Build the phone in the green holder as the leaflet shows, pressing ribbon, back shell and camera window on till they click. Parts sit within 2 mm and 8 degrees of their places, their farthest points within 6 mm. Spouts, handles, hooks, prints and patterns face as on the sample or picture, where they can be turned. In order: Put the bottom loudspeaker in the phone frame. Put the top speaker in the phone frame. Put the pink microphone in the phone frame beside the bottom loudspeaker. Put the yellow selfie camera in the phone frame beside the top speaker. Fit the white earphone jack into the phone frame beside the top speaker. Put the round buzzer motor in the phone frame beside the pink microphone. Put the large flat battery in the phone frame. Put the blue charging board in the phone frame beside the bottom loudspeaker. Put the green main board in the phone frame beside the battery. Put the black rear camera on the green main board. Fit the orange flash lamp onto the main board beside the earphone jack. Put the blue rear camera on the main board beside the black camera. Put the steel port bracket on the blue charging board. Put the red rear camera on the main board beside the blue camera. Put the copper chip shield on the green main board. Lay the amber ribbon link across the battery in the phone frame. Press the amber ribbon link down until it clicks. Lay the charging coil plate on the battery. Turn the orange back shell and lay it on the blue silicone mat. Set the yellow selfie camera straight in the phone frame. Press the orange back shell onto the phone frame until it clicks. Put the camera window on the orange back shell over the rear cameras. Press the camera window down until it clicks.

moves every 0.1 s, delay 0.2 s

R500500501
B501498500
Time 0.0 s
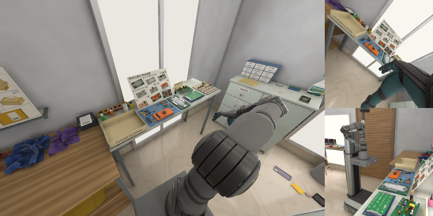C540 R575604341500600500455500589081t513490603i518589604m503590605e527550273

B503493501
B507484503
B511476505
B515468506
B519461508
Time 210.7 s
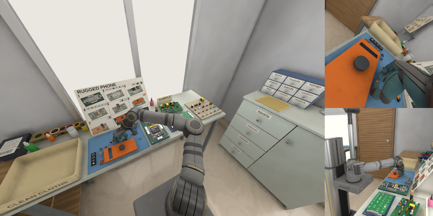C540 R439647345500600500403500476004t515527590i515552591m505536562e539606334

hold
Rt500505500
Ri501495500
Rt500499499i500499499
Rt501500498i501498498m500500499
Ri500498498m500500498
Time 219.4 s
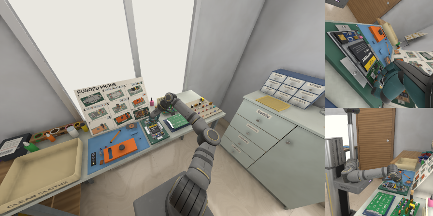C540 R486643385487597519409496459000t515529591i516546592m506537558e558616328

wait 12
R500499500
R501499499
hold
R501500499
hold
hold
Rt500502499i500498499
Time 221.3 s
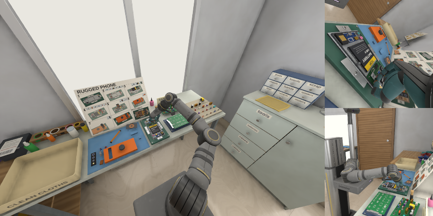C540 R487643385487597519409496459000t515529591i516546592m506537558e559616327

Rt500500499i500499500
Rt500499500i500501500
Rt500498500i500502500
Rt500497500i500503500
Rt500497500i499506500m500500502
Rt500499500m500500503
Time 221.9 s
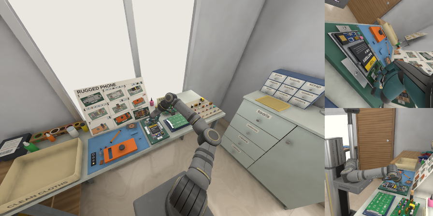C540 R487643385487597519409496459000t514529590i516546592m506537558e559616327

Rm500500504
hold
hold
hold
Rm499500501
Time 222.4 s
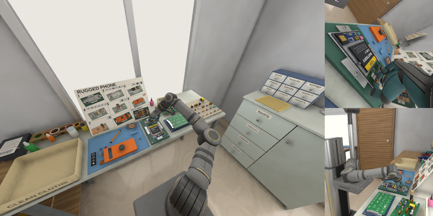C540 R487643385487597519409496459005t514527590i515552592m505537562e559616327

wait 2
R500496500t500499500i500501499
R499493499
R494491496500499500500
R487492491499498499500
R475494482498497498500
R463496474497495498500
R452497467497494497500e483496509
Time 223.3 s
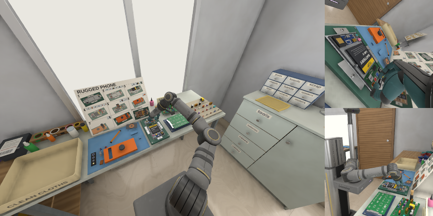C540 R485641384487597519409497458006t514526590i515553591m505537562e558615328

R445497462497494497500
R441498459497494497500
R440499457496494497500
R439500456496493497500e465492513
R439500456496493497500e462493512
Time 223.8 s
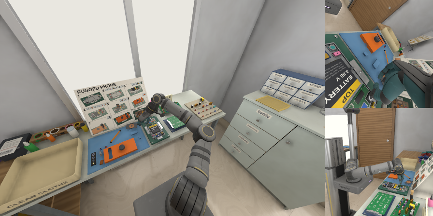C540 R466640370491599514413499451006t514526590i515553591m505537562e549612332

R439500457496494497500e459495511
R440501457496494497500e454495510
R440501457496494498500e451495508
R439502457497493498500e448496505
R439503457497493498500e444497502
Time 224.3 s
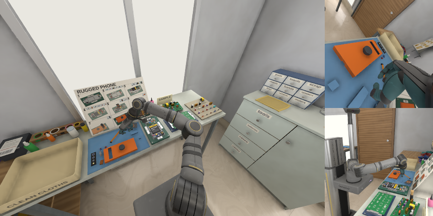C540 R442640353494600508417500444006t514526590i515553591m505537562e533609336

R441505458497494497500
R447506462496494497500
R456507468496494497500
R469507478497494498500
R481506486498495498500
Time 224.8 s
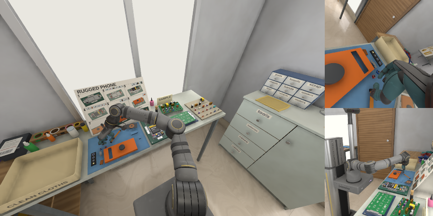C539 R419639340498600504422500437006t514526590i515553591m505537562e513606338

R491504494
hold
hold
R500500500
hold
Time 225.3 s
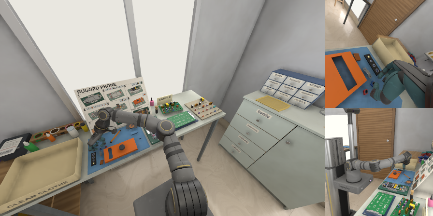C539 R410642334500600500426501433006t514526590i515553591m505537562e503606336

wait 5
R501504501
R501508501499499501500
R501510501
R501508501
R501505501
hold
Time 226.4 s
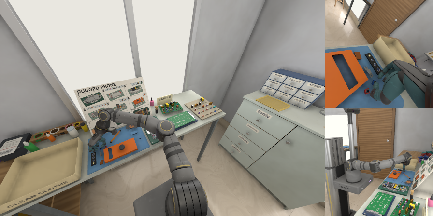C540 R413646332500600500427500432006t514526590i515553591m505537562e506609334

hold
hold
hold
Rt500505500i500495500
hold
hold
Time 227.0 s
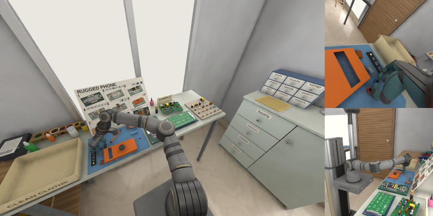C539 R410645334499600500427499432005t514527590i515553591m505537562e503608336

Ri500495500
Rt500498499i500499499
Rt501500499i501498499m500500498
Rt501502498i501497498m500500497
hold
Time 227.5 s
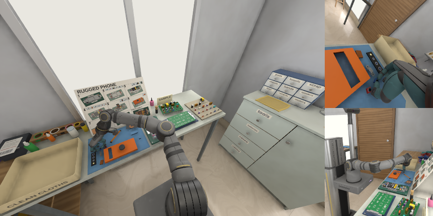C540 R413647332499600500427499432002t514529590i515549591m505537562e506610335

Rt500502499m500500497
hold
hold
R501496500500503500500
R503493502500506500500
R511487507500513500500e518494504
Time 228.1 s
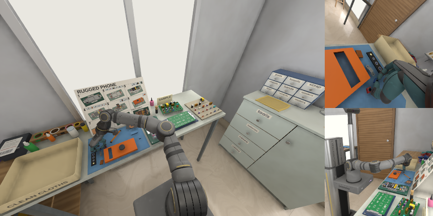C539 R410645334500600500426499432001t515529590i516549591m505537558e504608336

R520483514500519500500
R529482520500524500500
R533484524500526500500
R535487526500527500500
R536490527500527500500
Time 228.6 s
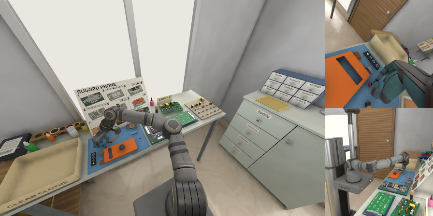C539 R418640339500600500412500452001t515529590i516549591m505537558e515604338

R536492527500527500500e545486494
R537494527500527500500e543487492
R537495526500527500500e540487490
R537495527500527500500
R537496526500526499500
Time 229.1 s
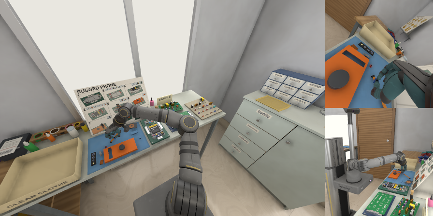C540 R434638347499600500401499487001t515529590i516549591m505537558e535600334

R536497527500526499500
R536498527500527500500
R536499527500527500500e528485482
R537499527500527500500
R537499527500527500500
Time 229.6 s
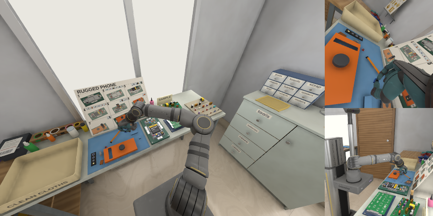C540 R448638358500600500403500523001t515529590i516549591m505537558e548593327

R537500527500527500500
R536500527500527500500
R536502527500527500500
R536502527500527500500e510484482
R536503526500526500500e508486484
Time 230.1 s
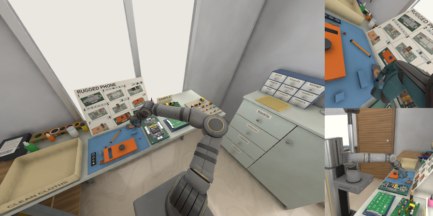C540 R461638367500600500415500553001t515529590i516549591m505537558e554588321

R536504526500526500500e505486485
R536506526500527499500e502485487
R534508525500526499500
R526509519500524500500
R517508513500519500500
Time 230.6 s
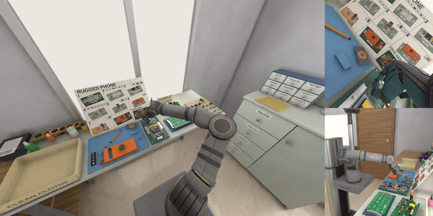C540 R476640378500600500442500582001t515529590i516549591m505537558e557581314

R508506506501513500500
R503503503
hold
hold
hold
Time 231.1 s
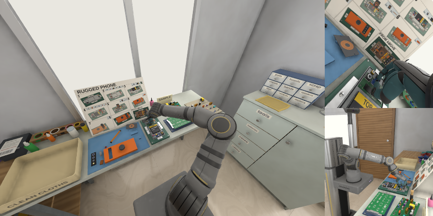C540 R480642382500600500458500591001t515529590i516549591m505537558e555578313

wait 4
R499501500499499500500
R499502500
R499503500499498500500
R499503500
R500504500
hold
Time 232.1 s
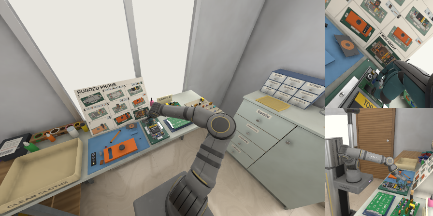C540 R480643382500600500457500590001t515529590i516549591m505537558e555578313

R500503500
hold
hold
hold
hold
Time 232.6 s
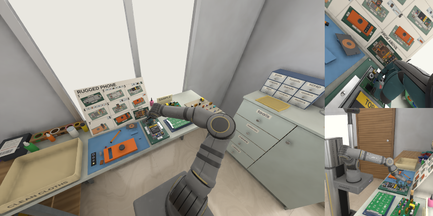C540 R480644382500600500456500590001t515529590i516549591m505537558e555578313

hold
Rt500501500i500499500
Rt499500500i500499500
Rt500499500i500501500
Rt500498500i500502500
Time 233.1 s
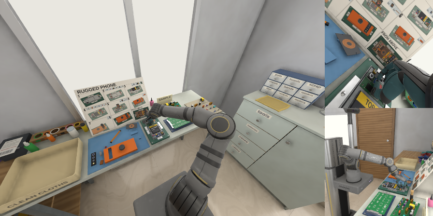C540 R480644382500600500456500590001t515529590i516549591m505537558e555578313

hold
Rt500499500i499503500m500500502
Rm500500503
Rm500500504
Rm500500502
Rm500500502
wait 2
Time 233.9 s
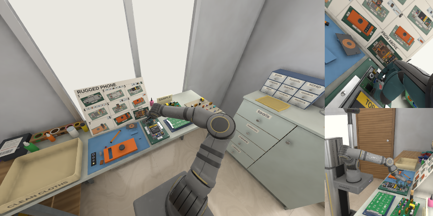C540 R480644382500600500456500590005t514527590i515552592m505536561e555578313

R500496500t500499500i500501500
R499493500
R495491496
R488492490
R477494480e489491498
R467495471500499499500e484489499
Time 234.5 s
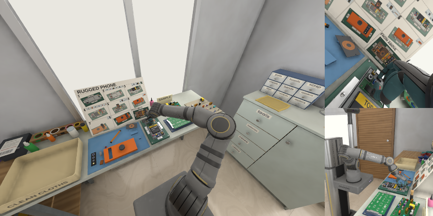C540 R479642381500600500456500590006t514526590i515553592m505536562e554577313

R458497463e478487500
R453497458500498500500e473485500
R450498456e470485501
R449499456500498500500e467487502
R449500455e465489503
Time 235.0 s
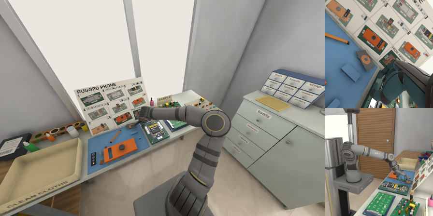C540 R465640369500600500455500589006t514526590i515554592m505536562e548573313

R449500455500498500500e463491503
R450500455e461493503
R450500456e459495503
R450501456500499500500e457498503
R449502455500498500500e456501503
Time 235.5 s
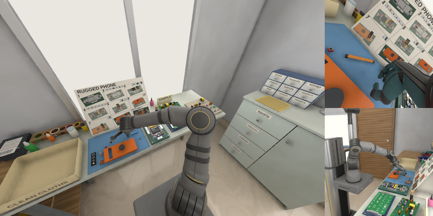C540 R446640351501600500453500588006t514526590i515554592m505536562e535569314

R449503455e454504503
R450504456500498501500e454506502
R455504460e457508501
R462505466500498501500
R473506475
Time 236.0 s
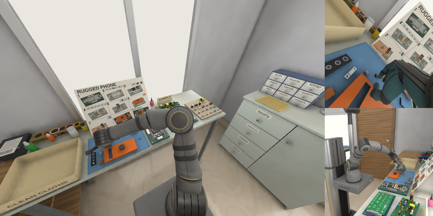C540 R426641334501600500452500587006t514526590i515554592m505536562e517569315

R482506484
R491504492500499500500
hold
hold
hold
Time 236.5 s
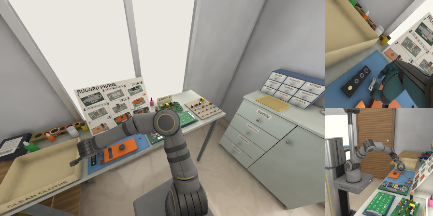C540 R417643325500600500450500587006t514526590i515554592m505536562e506572315

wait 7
R501499501
hold
hold
hold
R501504501
R502509501500501500500
R502510500
R501509500
hold
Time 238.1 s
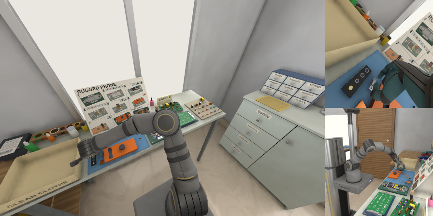C540 R417644326500600500450500586006t514526590i515554592m505536562e506572315

hold
hold
hold
Rt500503500i500497500
Rt500505500i500495500
hold
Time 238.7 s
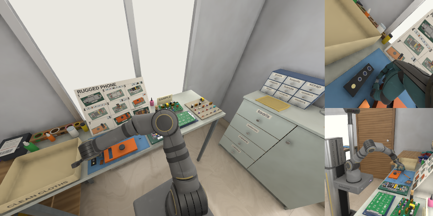C540 R417647325500600500450500587006t514526590i515553592m505536562e505573315

Ri500495500
Rt500498500i500499499
Rt501500499i501497498m500500499
Rm500500498
Rt500502499i500497499m500500497
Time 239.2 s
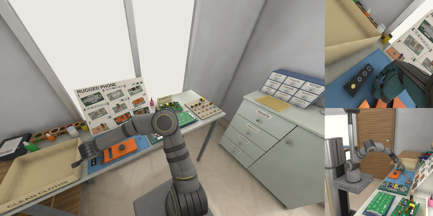C540 R417647325500600500450500587002t514528590i515549592m505536562e505572315

hold
Rm500500498
Rt500502499m500500498
hold
hold
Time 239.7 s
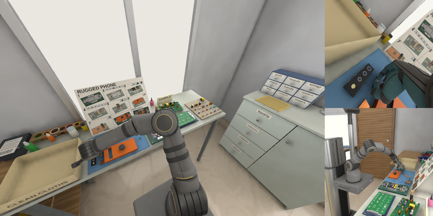C540 R417647325500600500450500587002t515528590i515549592m505536558e505572315

R501497501500497500500
R502492501500494500500
R507482503500488500500
R514472505500482500500e534491502
R526466510500478500500e550491503
R537464514500475500500e563496504
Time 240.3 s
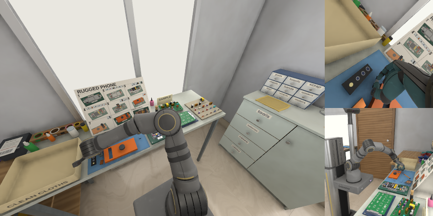C540 R418643326501600500442500582002t514528590i515549592m505536558e510571315

R547468517500475500500e571504506
R553473519499475500500
R557479521499475500500
R559484522499475500500
R559488522500475500500
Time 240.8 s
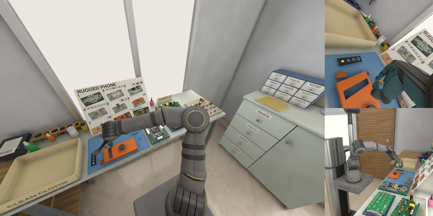C540 R433632331501600500421500561002t514528590i515549592m505536558e530571317

R560491522500475500500e563550505
R560495522500475500500e556554502
R560498522499475500500e549555499
R560501522499475500500e540553496
R560504521499475499500e534549493
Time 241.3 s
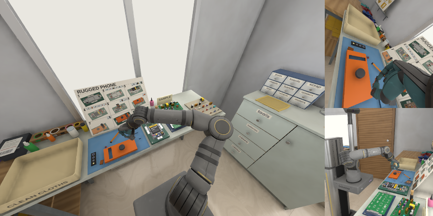C540 R458627340500600501404499528002t514528590i515549592m505536558e560591319

R560508521499475499500e527545492
R559511521499475499500e521541492
R558517521499474499500e516539493
R555521520499474499500e512536494
R547527516499474499500
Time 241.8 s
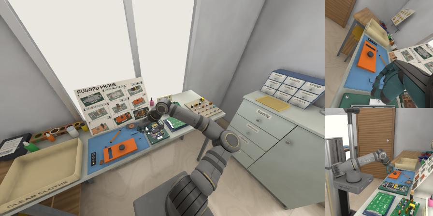C540 R481630349499600501400499495002t514528590i515549592m505536558e571608316

R536530513499475499500
R522527508499478499500
R511520504499481499500
R504511502
hold
